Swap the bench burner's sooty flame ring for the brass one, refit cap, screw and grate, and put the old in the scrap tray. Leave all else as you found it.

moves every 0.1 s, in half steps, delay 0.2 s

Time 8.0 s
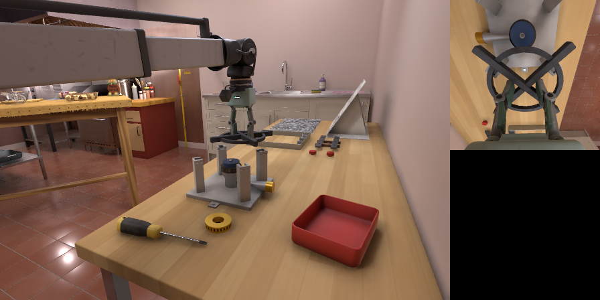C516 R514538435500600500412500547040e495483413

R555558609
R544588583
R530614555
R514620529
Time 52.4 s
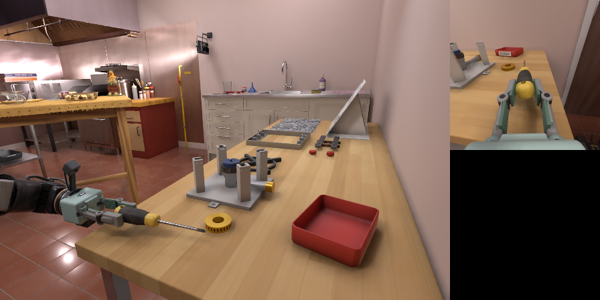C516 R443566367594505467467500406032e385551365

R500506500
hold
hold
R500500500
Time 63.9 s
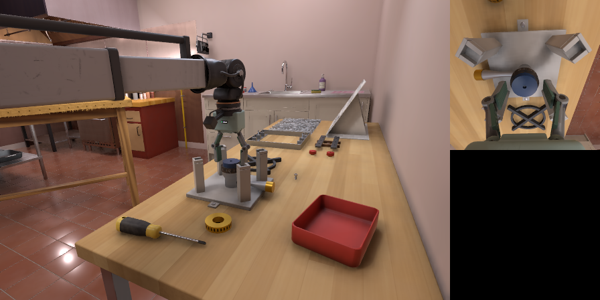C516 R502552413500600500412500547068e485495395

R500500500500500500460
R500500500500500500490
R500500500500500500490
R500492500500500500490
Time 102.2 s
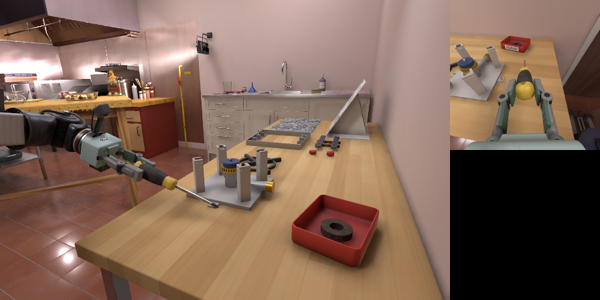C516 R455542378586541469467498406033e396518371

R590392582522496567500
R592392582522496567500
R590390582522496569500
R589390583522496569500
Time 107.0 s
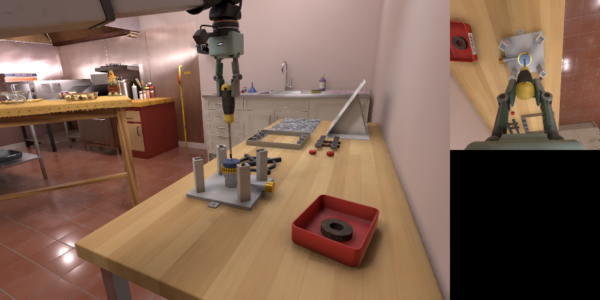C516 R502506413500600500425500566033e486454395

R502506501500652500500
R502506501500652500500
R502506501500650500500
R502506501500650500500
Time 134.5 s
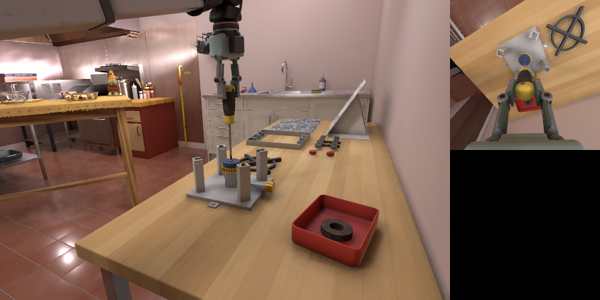C516 R503507413500600500578500563032e486455395

R500468500500494500500
R497448497499490497500
R486432488495474491500
R474428479490452483500
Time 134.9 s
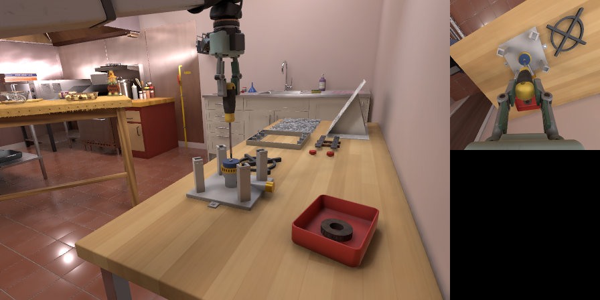C516 R503504413500600500577500564032e486454395

R458452466483426474500
R447486455476408469500
R441516453469396466500
R440528450461394467500
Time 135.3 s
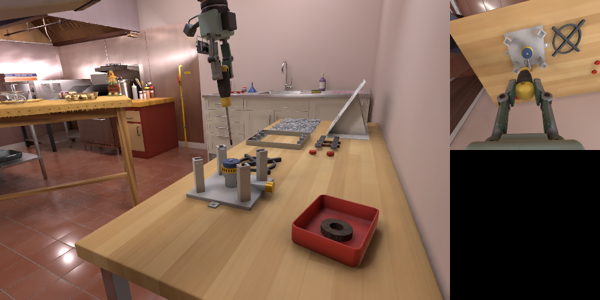C516 R498495409511599495555498584032e478445394

R440532450454394471500
R440532450447396472500
R440532450440398473500
R438530451434402476500
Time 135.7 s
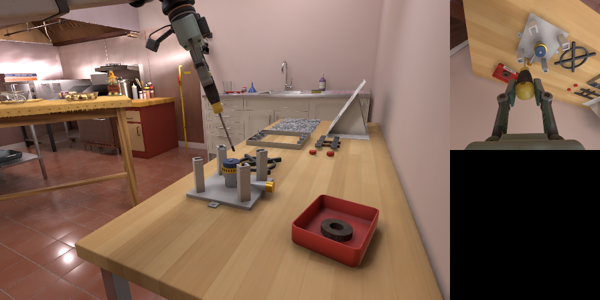C516 R488499401534593488499513599032e457451389

R438530451429406478500
R438530451424410480500
R438532449417414482500
R438532449412418482500
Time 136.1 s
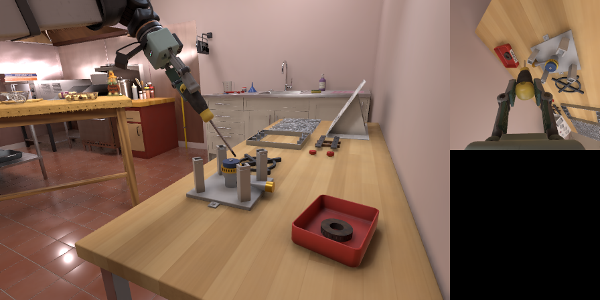C516 R478504393556581480454550574032e437462384

R438530451407424484500
R438528451404430487500
R438530451399436488500
R438530451396442490500
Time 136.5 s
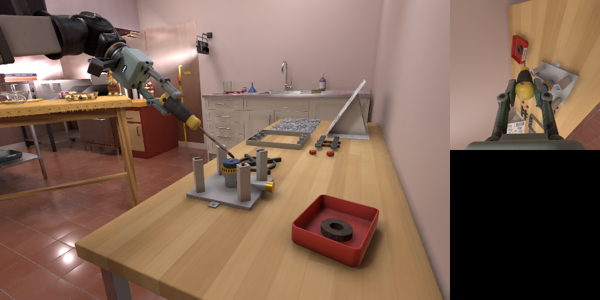C516 R468509385574562474439578515032e418475378

R436530450392450491500
R436530450389456492500
R436534450387462491500
R438544451386468493500
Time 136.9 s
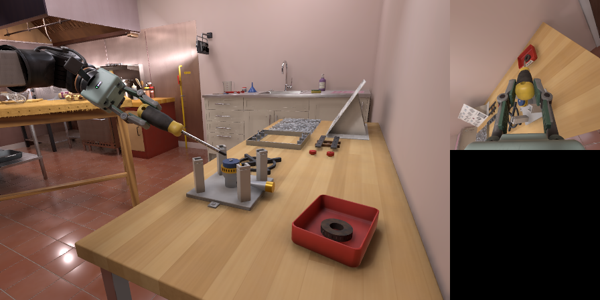C516 R458514377586541470449570450032e402490371

R441570455390476495500
R447602461401484495500
R460630471426490496500
R473650481451496498500
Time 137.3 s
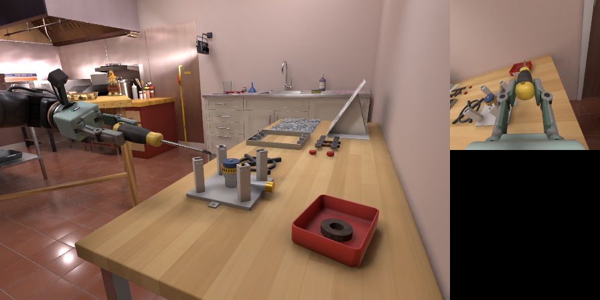C516 R448523369593516468464526410032e390507364

R487660488
R493662495488500502500
R499650497
R499632497
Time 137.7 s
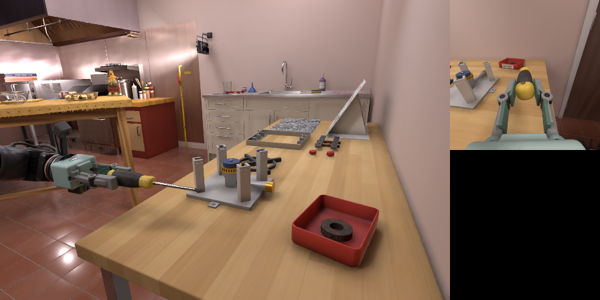C516 R444547366595505468468501405032e385532362

R501600498
R500570500
R500538500
hold
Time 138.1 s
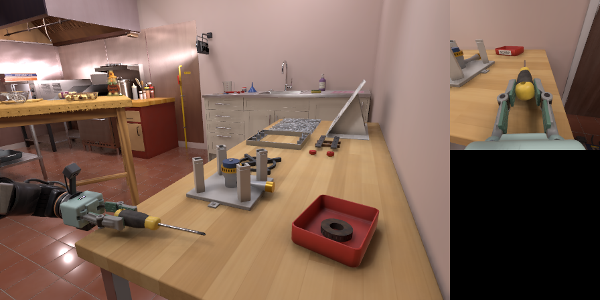C516 R443568366595505468468499405032e385551363

hold
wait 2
R500500500501500498525
hold
hold
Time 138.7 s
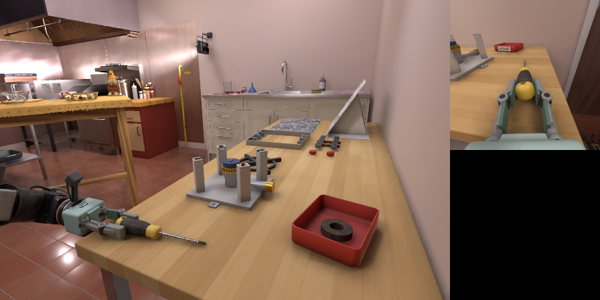C516 R443571366594506468468500405032e385555364

hold
hold
hold
R499490502
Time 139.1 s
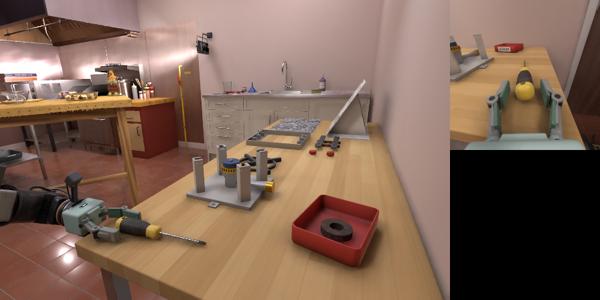C516 R443571366594505468468500405058e385555364

R497472501
R495442502
R493408501
R495382507504500501500
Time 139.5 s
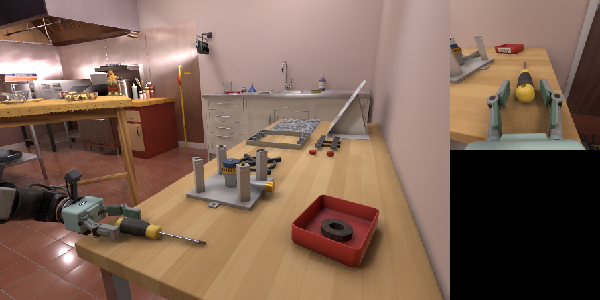C516 R443569366594505468468500405058e385554364

R502364516509500504500
R521366534520502508500
R545380559535504514500
R569408581552508521500
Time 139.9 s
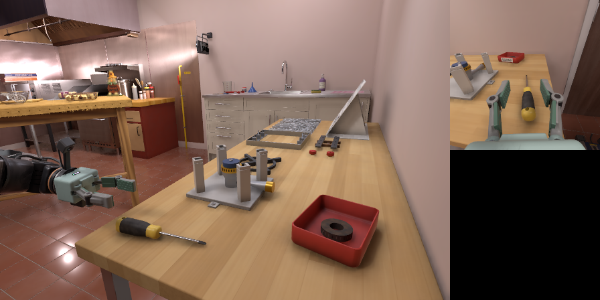C516 R443550368594508468467503406058e384538364

R589442600563510525500
R600470609569516528500
R605488614570520530500
R606496616570526530500
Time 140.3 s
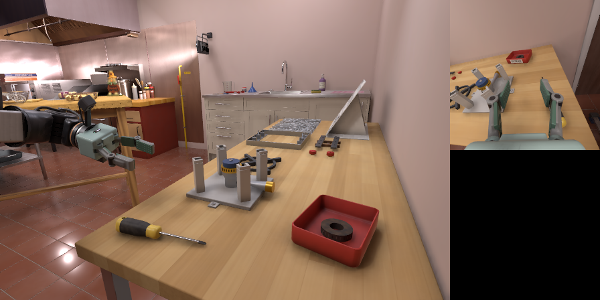C516 R454536381590529468461525411058e393517373

R606498616569530532500
R608500617566534533500
R606500616564538534500
R606500616561540535500
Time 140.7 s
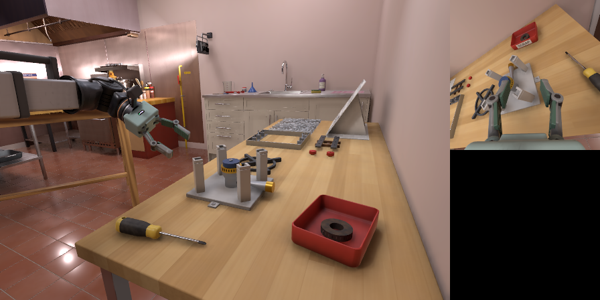C516 R471535400578556472442547433058e414503390

R606500616559544537500
R606498616556548538500
R606498616551550540500
R606498616546554540500
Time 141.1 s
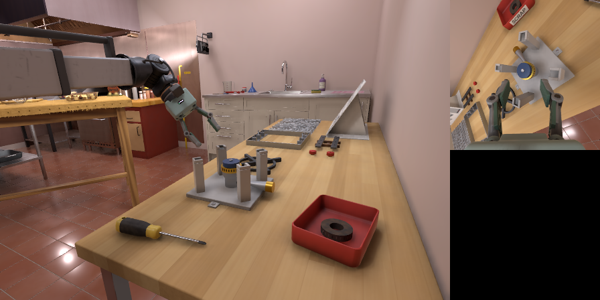C516 R489535418558578479420551467058e440492407

R606500616543556543500
R604504615539558544500
R605510614534558544500
R597534608529554542500
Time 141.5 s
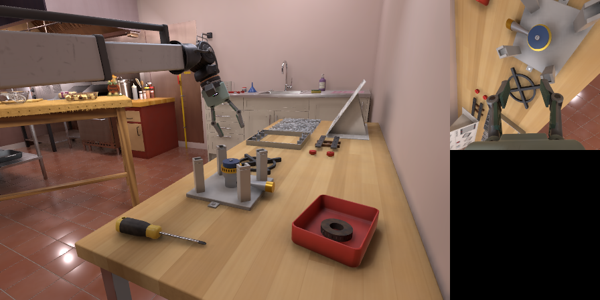C516 R506535438533594488406534506058e469484422

R589566596523550539500
R569596575517540533500
R544616550511526522500
R524614527506514513500
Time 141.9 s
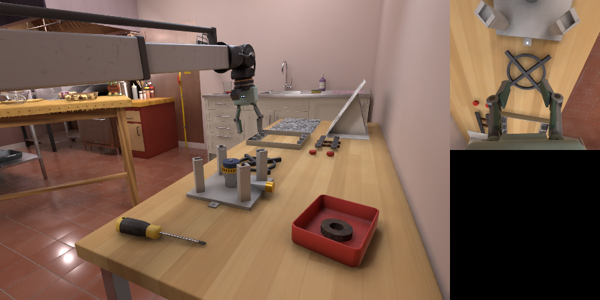C516 R522542455508600497408508538058e499484436

R510596513
R503566503
hold
R500514500
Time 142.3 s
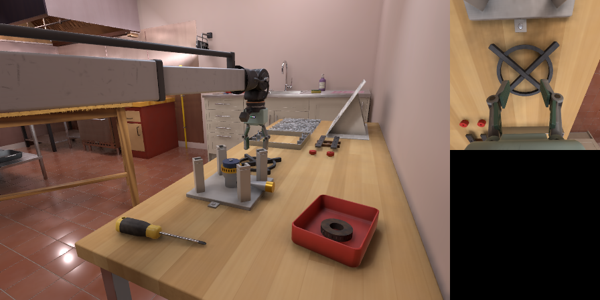C516 R526559460500600500412500547058e510500441

hold
hold
R500520500
R500538500
R502550501
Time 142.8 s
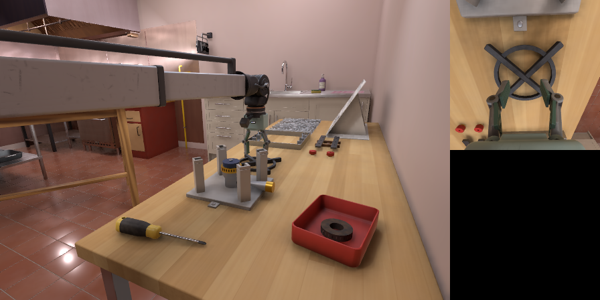C516 R526562460500600500412500547058e510504441

R502550501
R500536500
hold
hold
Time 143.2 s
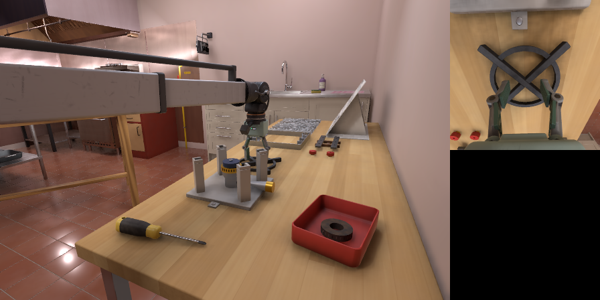C516 R526569460500600500412500547058e510510441

hold
R500500500501500498460
R500500500501500498460
R500500500500500500460
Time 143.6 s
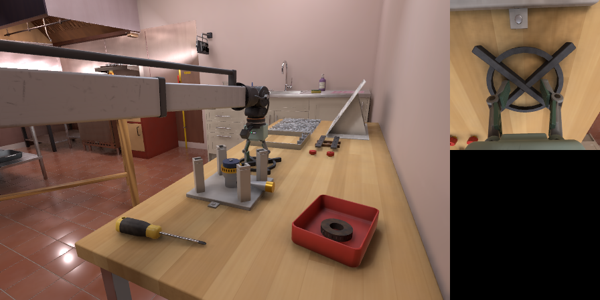C516 R526571460500600500412500547058e510512441

R500500500500500500460
R500500500500500500490
R500500500500500500490
R500498500500500500490
R500484500
R500466500
R500430500
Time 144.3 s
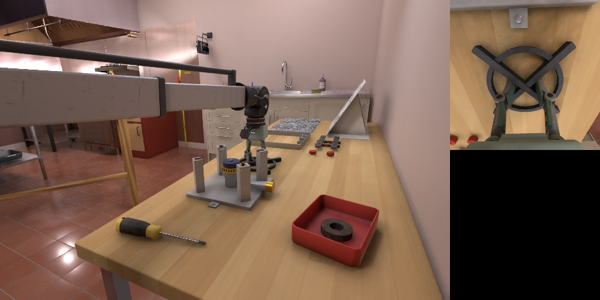C516 R526571460500600500411500547040e510512441

R499396497
R493370486
R484360470
R469372438
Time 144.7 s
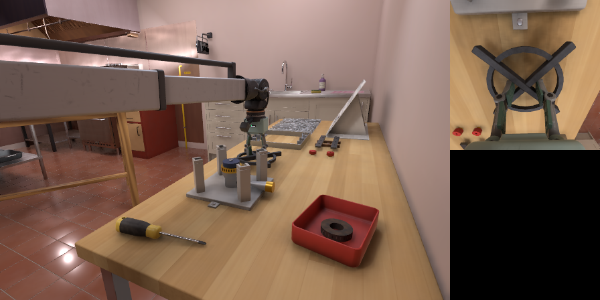C516 R526563460500600500412500547040e510505440

R454396410
R442432386500502500500
R435460372
R433482367
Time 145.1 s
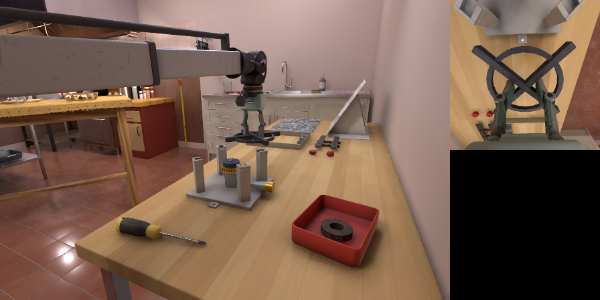C516 R522543452500600500411500547040e506487433

R432494365
R434498370
R440502381
R454510410
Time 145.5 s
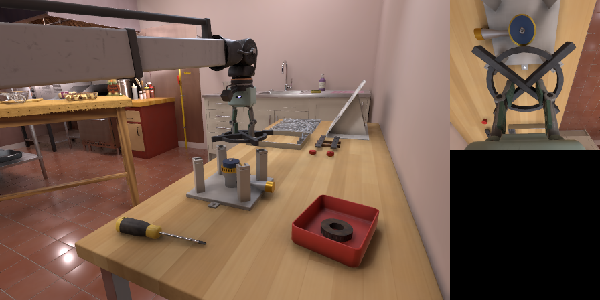C516 R512539431500600500412500547040e495483412

R470518441
R484516470
R493508486
hold
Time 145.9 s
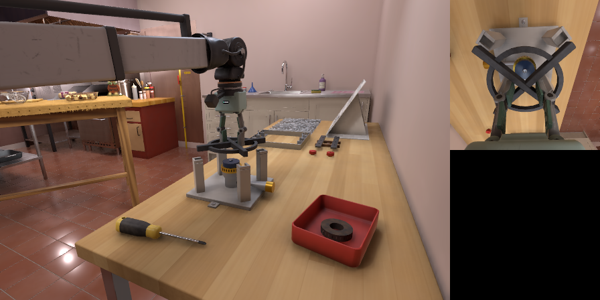C516 R503541414500600500412500547040e486485396

hold
hold
R500502500
R500506500
R500512500
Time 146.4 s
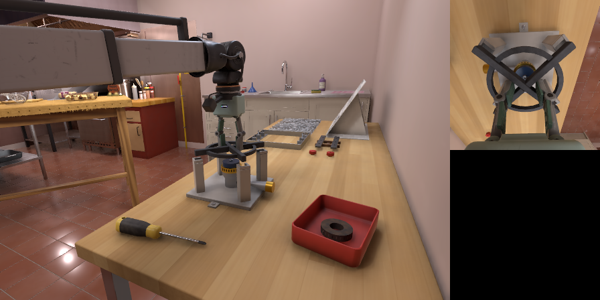C516 R503542413500600500412500547040e485486395

R498514499
R498514499
R498512499
R500508500
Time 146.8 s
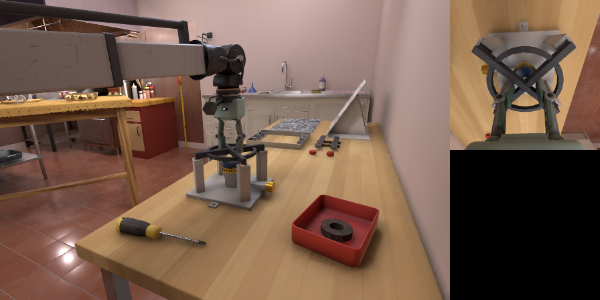C516 R503545413500600500412500547040e485488395

hold
hold
R500496500
hold
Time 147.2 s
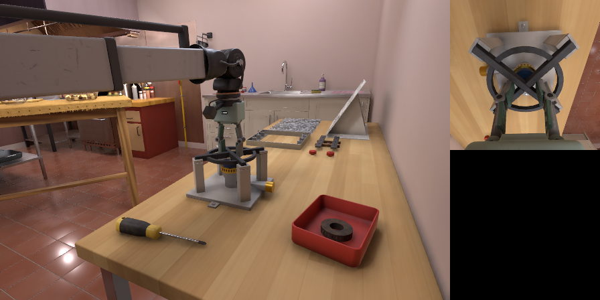C516 R502547413500600500412500547040e485490395

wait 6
R500496500500500500521
R500500500
hold
hold
hold
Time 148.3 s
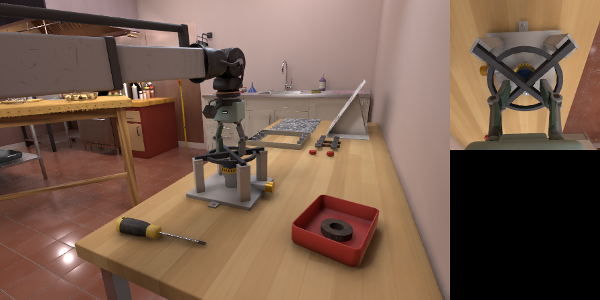C516 R503546413500600500412500547062e485490395

R498490499
R498476499
R495450496
R491422490
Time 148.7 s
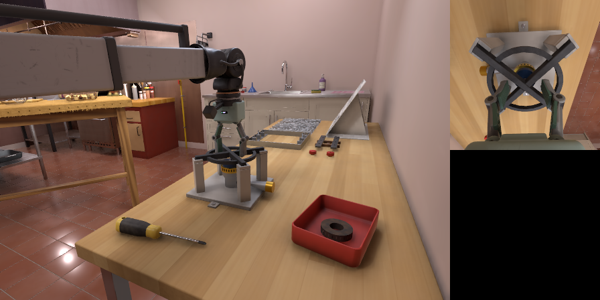C516 R502546413500600500412500547062e485490395

R479408477
R464406460
R457424452
R458446455
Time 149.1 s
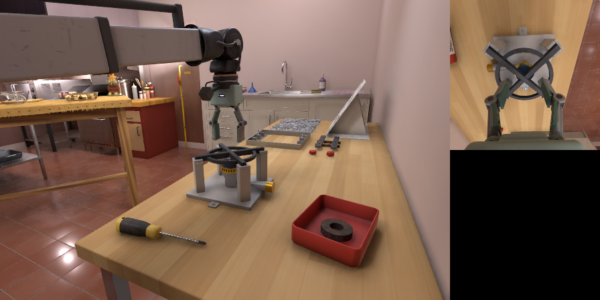C516 R500534411500600500412500547062e484481393

R471468469
R483484483
hold
R498498499
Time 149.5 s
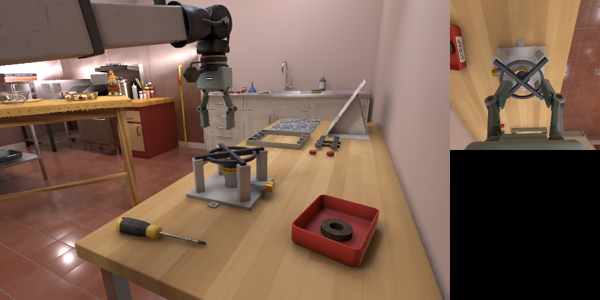C516 R494525404500600500412500547062e477472386

hold
hold
hold
hold
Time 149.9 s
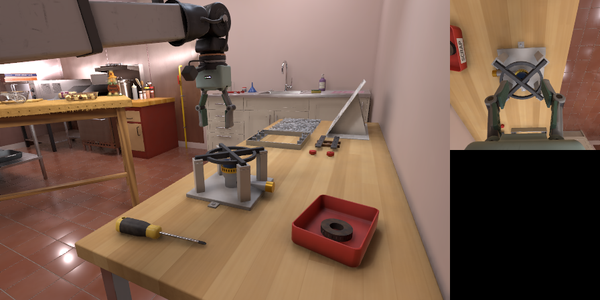C516 R494524404500600500412500547062e477471386

hold
hold
hold
hold
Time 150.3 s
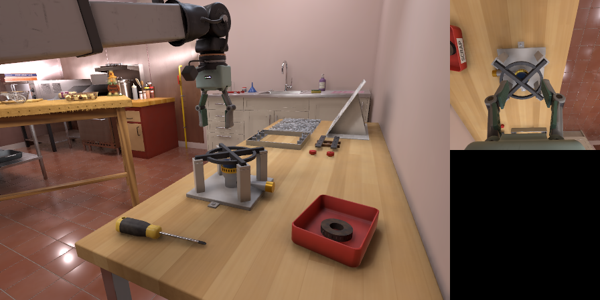C516 R494524404500600500412500547062e477471386

done
